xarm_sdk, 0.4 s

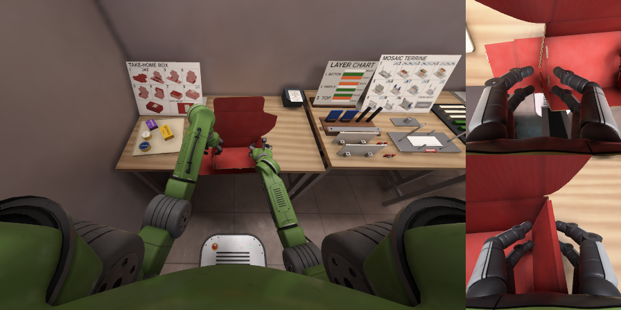R 576 -140 43, 80 -3 -60, -3 -100 2, 34, tips 19 -25 147, 18 25 147, -18 24 147, -18 -25 147. L 521 102 111, 17 -1 -98, -6 -100 0, 30, tips 18 23 147, 18 -23 146, -18 -23 146, -18 23 147. Base. Head 0 57. Camera 101 0 722, 54 0 -84, 0 -100 0
right.set_servo_cartesian([575.7, -139.7, 43.2, 178.5, -53.0, -0.5])
right.set_gripper_position(227)
right.move_thumb(18.8, -24.7, 146.8)
right.move_index(18.4, 24.9, 146.8)
right.move_middle(-18.4, 24.4, 146.7)
right.move_ring(-18.4, -25.1, 146.7)
left.set_servo_cartesian([521.4, 102.4, 110.9, 180.0, -10.0, -3.3])
left.set_gripper_position(202)
left.move_thumb(18.3, 22.7, 146.5)
left.move_index(18.4, -23.3, 146.3)
left.move_middle(-18.4, -22.7, 146.3)
left.move_ring(-18.4, 22.7, 146.6)
base.move(0.0, 0.0, 0.0)
head.move(0.1, 57.4)

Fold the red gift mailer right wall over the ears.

right.set_servo_cartesian([575.0, -139.6, 25.2, 178.4, -53.0, -0.6])
right.set_gripper_position(229)
right.move_thumb(18.8, -25.0, 146.8)
right.move_index(18.4, 25.0, 146.6)
right.move_middle(-18.4, 23.5, 146.4)
right.move_ring(-18.4, -24.5, 146.0)
left.set_servo_cartesian([521.4, 102.7, 110.8, 180.0, -10.0, -3.3])
left.move_thumb(18.3, 21.9, 145.9)
left.move_index(18.4, -23.2, 146.3)
left.move_middle(-18.4, -22.6, 146.4)
left.move_ring(-18.4, 23.3, 145.9)
